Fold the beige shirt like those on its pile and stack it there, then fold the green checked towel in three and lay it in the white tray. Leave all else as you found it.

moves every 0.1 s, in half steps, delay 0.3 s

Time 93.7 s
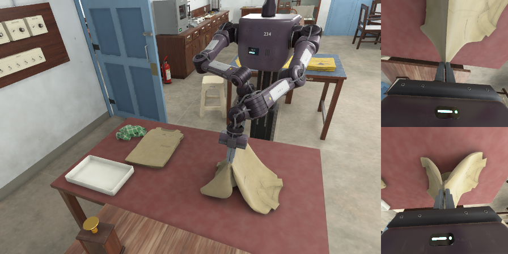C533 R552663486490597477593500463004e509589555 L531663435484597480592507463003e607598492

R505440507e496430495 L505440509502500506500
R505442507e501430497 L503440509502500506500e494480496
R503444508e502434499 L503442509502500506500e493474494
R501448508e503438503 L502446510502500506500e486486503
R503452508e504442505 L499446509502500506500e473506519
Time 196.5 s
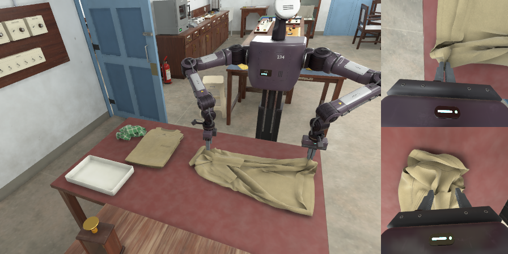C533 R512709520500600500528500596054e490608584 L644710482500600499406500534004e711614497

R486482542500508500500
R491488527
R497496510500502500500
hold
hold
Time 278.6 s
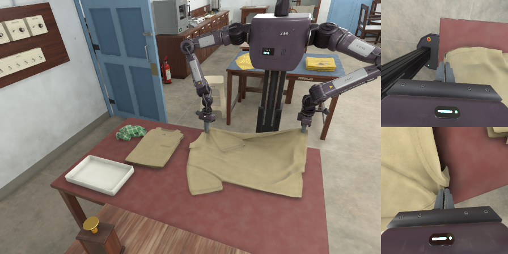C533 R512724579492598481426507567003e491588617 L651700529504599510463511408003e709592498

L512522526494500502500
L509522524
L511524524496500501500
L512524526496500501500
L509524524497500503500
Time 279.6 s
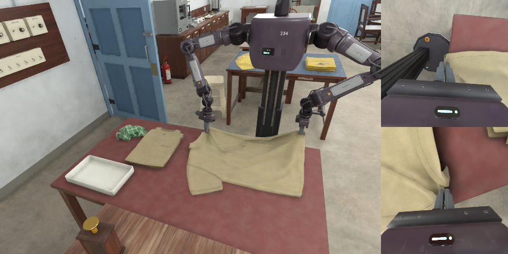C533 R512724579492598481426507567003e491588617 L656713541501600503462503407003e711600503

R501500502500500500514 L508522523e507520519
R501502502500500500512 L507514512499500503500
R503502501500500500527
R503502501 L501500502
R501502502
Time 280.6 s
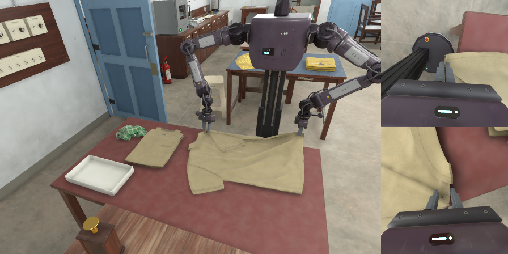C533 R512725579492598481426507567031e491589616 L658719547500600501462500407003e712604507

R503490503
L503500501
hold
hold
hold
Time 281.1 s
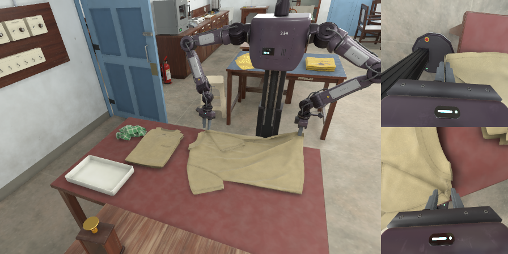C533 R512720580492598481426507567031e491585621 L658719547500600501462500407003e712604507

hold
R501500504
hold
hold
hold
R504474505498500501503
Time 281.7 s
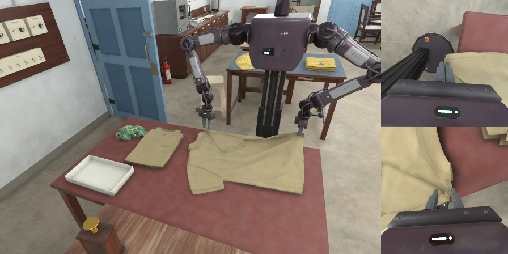C533 R512720580492598481426507567031e491585621 L658719547500600500462500407003e712604507

R507456508498502501504
R508468497500508500500
R511490483502514499505
R515500471503520497500
R515500467503522497500
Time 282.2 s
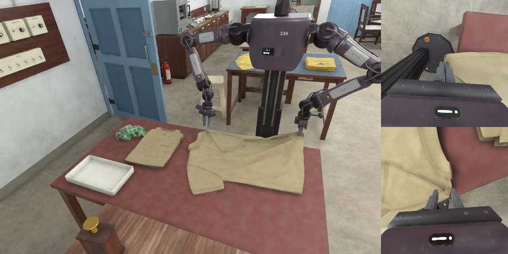C533 R513714580492598481428507569031e492581625 L658719547500600500462500407003e712604507

R518500463503526497500
R521500460502528495504
R521500460502530495500
R523498458502532495500
R523500453504534494500
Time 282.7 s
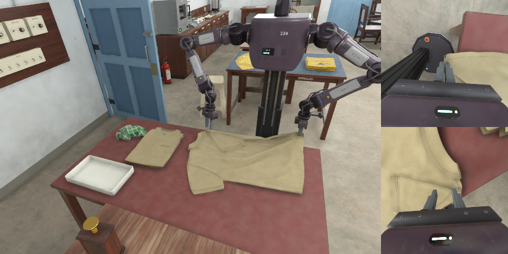C533 R517714570491599485445508583040e490585618 L658719547500600501462500407003e712604507

R524500450504536494505
R526500448504536494500
R524500449504536494503
R526500450502536495500
R527500452503536497500
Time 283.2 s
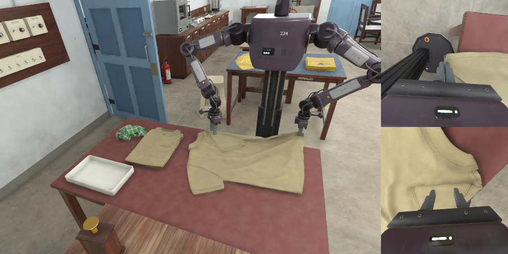C533 R524714557493599491476507597045e491593605 L658719547500600501462500407003e712604507

R525500452505534496500
R524500455504534494504
R523500458502532495500
R520500461502528495500
R519500465502526495500
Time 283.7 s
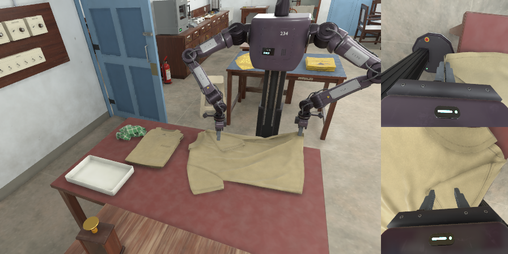C533 R531715542496600497513503599052e494600592 L658719547500600501462500407003e712604507

R518498468501524497500
R515498471501520497500
R513500476501518497503
R508500486
hold
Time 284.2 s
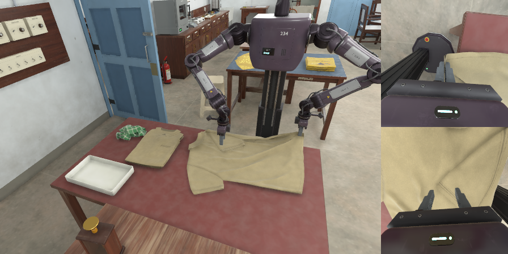C533 R535715533499600499534501594052e498605584 L658719547500600501462500407003e712604507

R499498503500500500500
hold
hold
hold
hold
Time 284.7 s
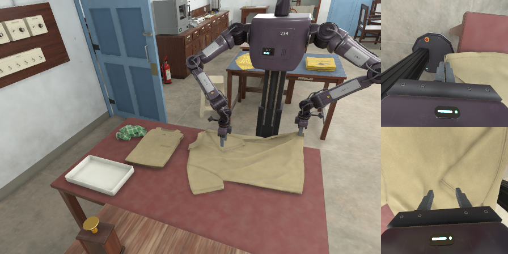C533 R536715531500600500538500592055e499606583 L658719547500600501462500407003e712604507

hold
hold
L499500503
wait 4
R501516502
R500532500498500501500
R500538500
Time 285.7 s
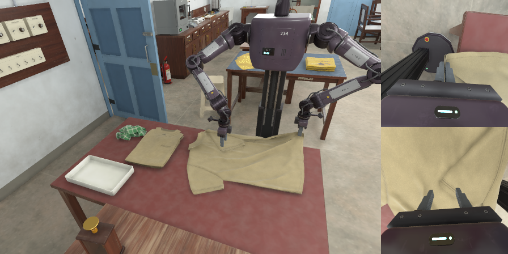C533 R536715531500600500538500593055e498606583 L658719547500600501462500407003e712605507

R503538501498500501500e512512487
R503536501
R500534500498500501500
R501526502
R501514502
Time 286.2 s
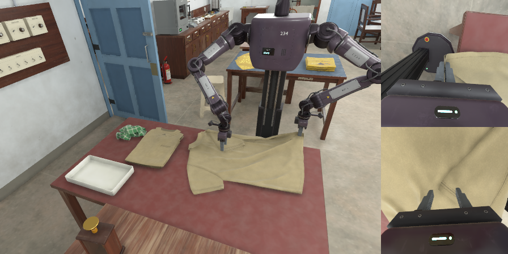C533 R536726531499600499538501593055e502610580 L658719547500600501462500407003e712604507

R501510502
R501508502
R501504502
hold
hold
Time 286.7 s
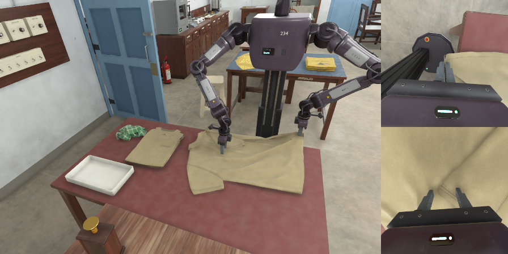C533 R536730531499600499538502593055e504612579 L658719547500600501462500407003e712604507

R499500503498500501490
R501500502498500501490
R501500502500500500490
hold
hold
R498500501498500501503
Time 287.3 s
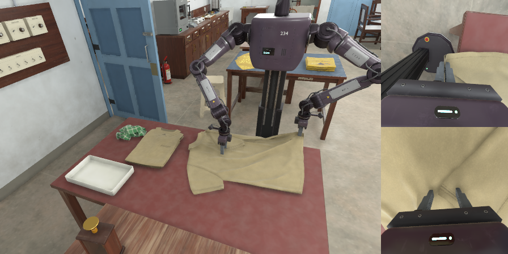C533 R536730531499600499538502593047e504612579 L658719547500600501462500407003e712604507

R499500503498500501494
R501502508500500500490
R503502509500500500490
R504500511500500500490
R503500508500502500490
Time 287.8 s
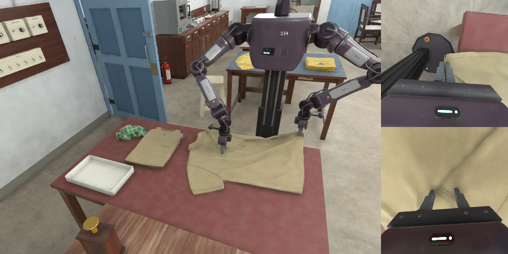C533 R536730531499600498538502593048e503612580 L658719547500600501462500407003e712604507

R503502509500500500500
R503500508498500501490
R504500511500500500490
R503500509500500500492
R503502509
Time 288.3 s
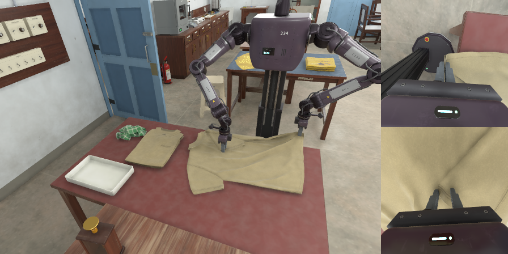C533 R537730533499600498538502592019e503612581 L658719547500600501462500407003e712604507

R503500509500500500496
R504500511
R503500509498500501495
R503500509
R503500508
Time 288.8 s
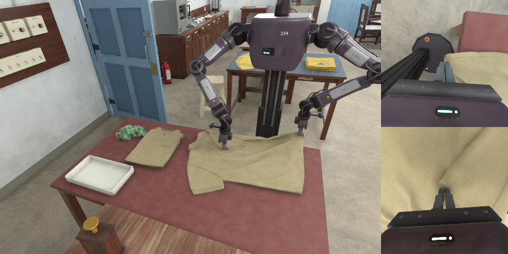C533 R538730535499600499538502592005e503612582 L658719547500600501462500407003e712604507

R503500508
hold
hold
hold
hold
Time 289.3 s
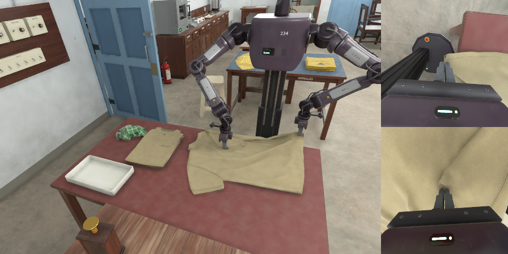C533 R539730537499600498538502592003e502612583 L658719547500600501462500407003e712604507

hold
R501490502502500499500
R500480500
R499472498
R498470501502500499500
R498472501
R500476500
R501486502
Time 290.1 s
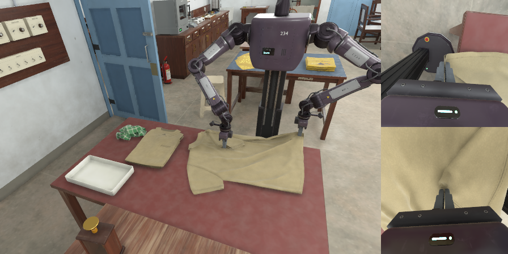C533 R539726536499600499538501592003e500610584 L658719547500600501462500407003e712604507

hold
hold
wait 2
R498494501502500499500 L497488492
R497490499 L494478483
R497488499502500499500 L492474477
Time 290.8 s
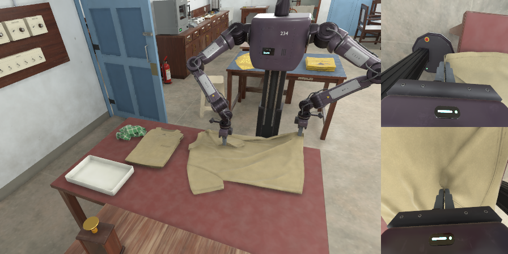C533 R538722536499600500538501592003e500608584 L658719547500600501462500407003e712604507

R497488499502500499500 L492474477
R497488499502500499500 L492474477
R497488499502500499500 L492474477
R497486499502500499500 L492474479
R497486499502500499500 L492476477
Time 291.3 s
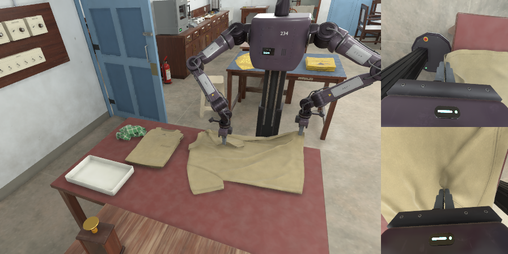C533 R538719536500600501538499592003e499607584 L655713541499600501462500407003e714600506

R495490493504500499500 L488482473503500497500
R493492488506500498500 L486488467507500495500
R491494486506500498500 L486492462508500497500
R490494485505500496500 L486492462508500497500
R492492484505500496500 L487490464509500495500
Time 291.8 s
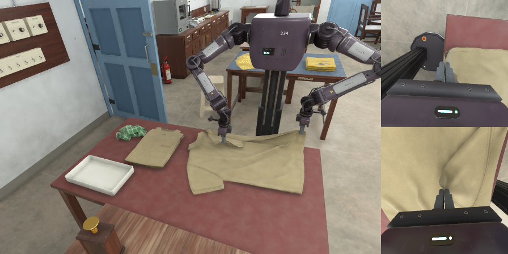C533 R537716534501600504538496592003e499606582 L653707534501600502462502407003e713598504

R493492488506500498500 L487492464509500495500
R491500488506500498500e509498471 L488502468508500497500
R490504485506500498500 L489510470508500497500
R492506484506500498500 L490514472508500497500e472504481
R493506486506500498500 L490514472508500497500
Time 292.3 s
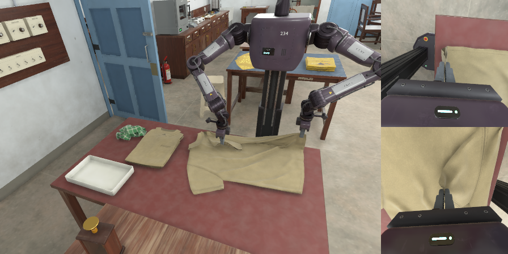C533 R534715529504599510538489592003e501606577 L649706522504599511463512408003e709598500

R490506485504500499500 L490514472508500497500
R490506485504500499500 L490514472506500498500
R491508486506500498500 L490516474506500498500
R493506486506500498500 L488516474508500497500
R493508488504500499500 L492520477507500495500
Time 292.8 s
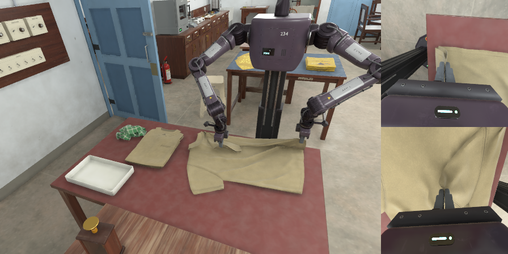C533 R531717525506599515538484591003e504607571 L646709514507598518463519409003e702599496

R492512490504500499500 L493524481505500496500
R493514492504500499500 L494526485504500499500
R495512491504500499500 L494526485504500499500
R495512493504500499500 L494524485504500499500
R495514491504500499500 L494524483504500499500
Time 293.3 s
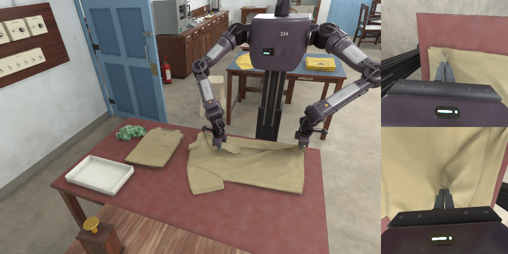C533 R529720521508598519537479590003e509609565 L643715508510597523464525410003e695603494

R493514492504500499500 L494526483506500498500
R495512491504500499500 L494524485
L497514492502500499500
L500504500
hold
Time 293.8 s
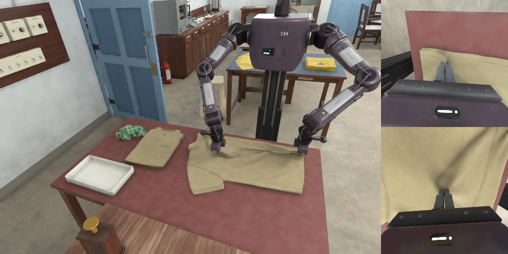C533 R527724518509597523537475589003e515611559 L641723503511595528464530412003e687607493

hold
R499498503
hold
L500498500
L500498500
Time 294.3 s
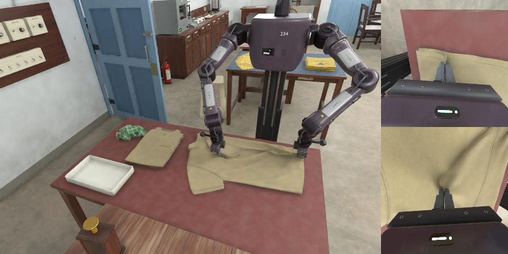C533 R527725517510597523537475589003e515611559 L641724502511595529464531412003e687608493

hold
hold
R501502502502500499500 L498504494506500498500
R499506498 L496508489511500496500
R499508498502500499500 L494510485512502493500
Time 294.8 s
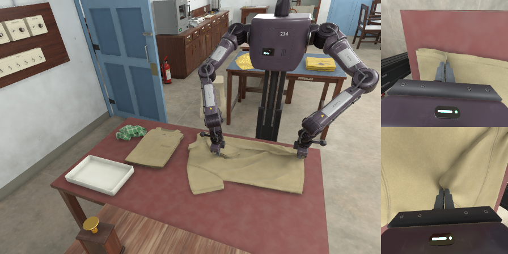C533 R527725517510597524537475589003e515611559 L641724502511595529464531412003e687607493

R497508499504500499500 L494510485512500493500
R498508501 L495508487513500495500
R498506501502498499515 L496506489511500496514
R499502503502500499510 L498504494506500498511
L500500500
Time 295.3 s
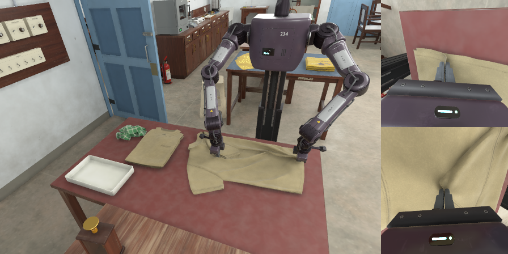C533 R526727516511596526537472589003e521613555 L640727498516590540466543416003e675611492

hold
hold
hold
R501498502500500500513 L501498502500500500512
hold
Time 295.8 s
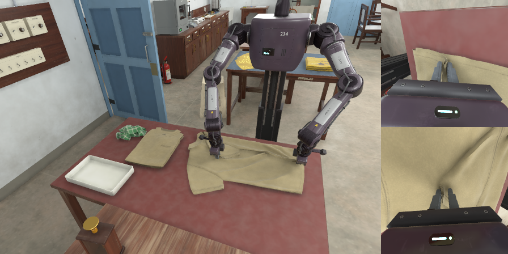C533 R526728516511596527537471588012e523613553 L640728497517589542466545418014e672612493

hold
hold
hold
hold
hold
